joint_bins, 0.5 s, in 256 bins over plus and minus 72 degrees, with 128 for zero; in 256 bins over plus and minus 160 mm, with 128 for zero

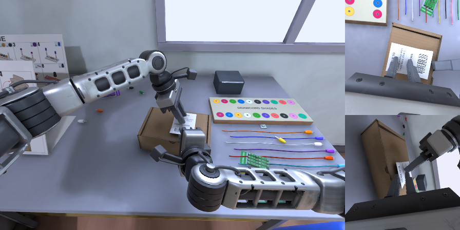R joints 47 26 -86 126 -17 -88 -2, 429 -13 101, 90 18 -40, 41 -6 91, 15. L joints 74 16 -75 70 90 -77 -50, 515 -12 90, -5 -42 -91, -99 15 -1, 25. Torso joints 347. Base. Head 2 43. Camera 121 4 465, 73 3 -68, 4 -100 0

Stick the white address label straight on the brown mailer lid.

126 123 129 135 127 109 124 35 128 128 128 128 128 128 128 59 128 128 128 128 128 128
